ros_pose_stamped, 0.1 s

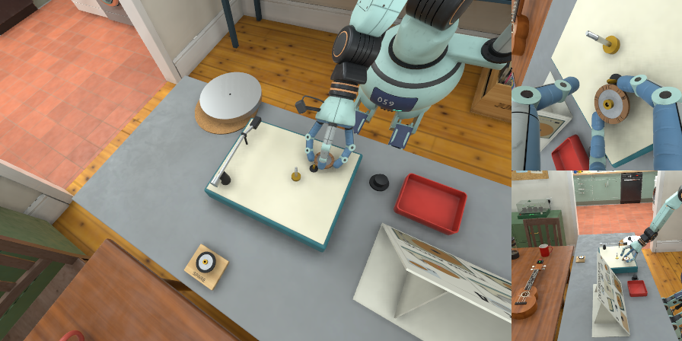R 465 -89 99, 72 10 -68, -68 -10 -73, 53, tips 0 -32 147, 30 19 148, -30 20 147. Base. Camera 767 -16 625, -34 -35 -87, -51 85 -15
pose: {position: {x: 0.4654, y: -0.0894, z: 0.0992}, orientation: {x: -0.694, y: 0.600, z: -0.261, w: 0.301}}
gripper: {position: 0.0534}
thumb: {thumb_x: 0.0000, thumb_y: -0.0322, thumb_z: 0.1466}
index: {index_x: 0.0304, index_y: 0.0189, index_z: 0.1475}
middle: {middle_x: -0.0303, middle_y: 0.0198, middle_z: 0.1474}
base: {forward: 0.0000, left: 0.0000, turn_left: 0.000}

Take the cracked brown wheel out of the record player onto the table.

pose: {position: {x: 0.4642, y: -0.0900, z: 0.1142}, orientation: {x: -0.693, y: 0.601, z: -0.261, w: 0.300}}
gripper: {position: 0.0384}
thumb: {thumb_x: 0.0000, thumb_y: -0.0324, thumb_z: 0.1467}
index: {index_x: 0.0234, index_y: 0.0189, index_z: 0.1455}
middle: {middle_x: -0.0253, middle_y: 0.0185, middle_z: 0.1465}
